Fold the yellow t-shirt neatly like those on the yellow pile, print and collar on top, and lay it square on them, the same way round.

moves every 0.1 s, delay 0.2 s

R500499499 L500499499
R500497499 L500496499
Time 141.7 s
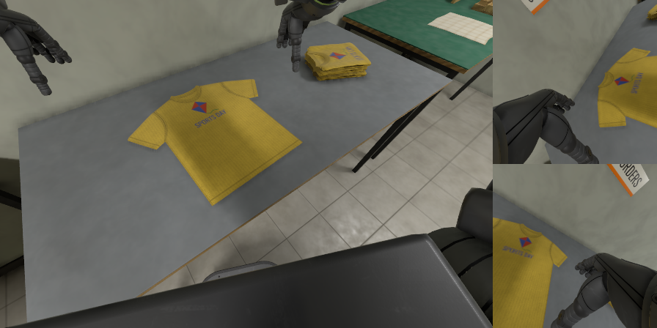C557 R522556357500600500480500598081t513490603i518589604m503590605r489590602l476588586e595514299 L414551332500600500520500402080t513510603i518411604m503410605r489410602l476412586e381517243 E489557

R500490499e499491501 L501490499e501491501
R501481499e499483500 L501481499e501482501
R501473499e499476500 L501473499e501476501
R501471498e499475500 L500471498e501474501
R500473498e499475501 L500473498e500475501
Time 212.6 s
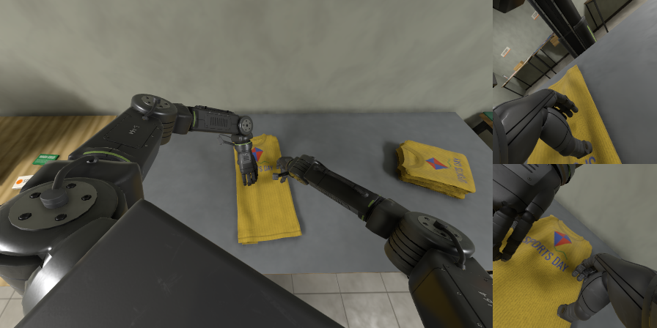C555 R533662351492600499492500600051t513508604i518571605m503571605r489572602l476575592e578592268 L497662347500600500474500597051t512493605i518429606m503429605r489428602l477427592e445578334 E530555

R500507498 L500507499
R500507499 L500507499
R500506499 L500506499
R499505498 L500505499
R500504498 L501504498
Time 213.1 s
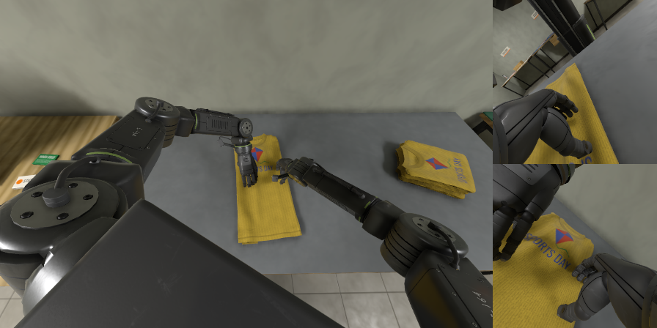C555 R533665351492600499491500600051t513508604i518571605m503571605r489572602l476575592e576593268 L497665347500600500474500597051t512493605i518429606m503429605r489428602l477427592e447580333 E530555

R500503498 L501503498
R500503498 L500502498
R499503499 L500502499
R500503499 L500503499
R500503499 L500503499
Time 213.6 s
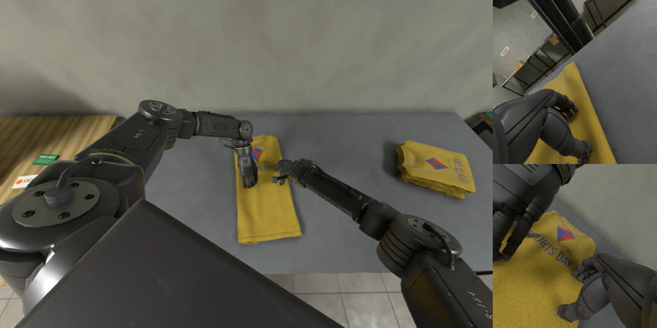C555 R533667351492600499491500600051t513508604i518571605m503571605r489572602l476575592e575594268 L497667347500600500474500597051t512493605i518429606m503429605r489428602l477427592e448581333 E530555

R501503498 L500503498
R500503498 L500503498
L500503499
L500503499
R500502498t499499500
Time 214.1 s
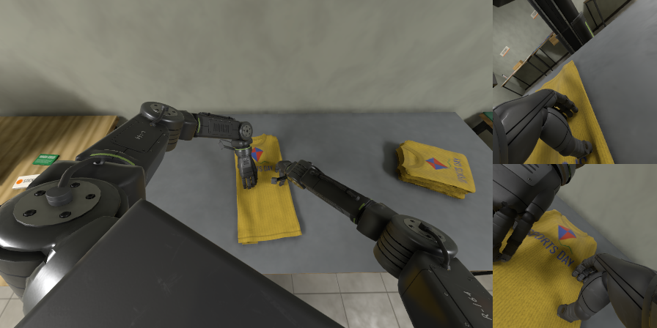C555 R533669351492600500491500600051t513508604i518571605m503571605r489572602l476575592e574595268 L497669347500600500474500597051t512493605i518429606m503429605r489428602l477427592e448582332 E530555

hold
Li499500499m500499500
Lt501500500r500500499
R500502499
Rr500501499 Lr501499499
hold
R500502498 Lm501499501
Li500499501r500500501
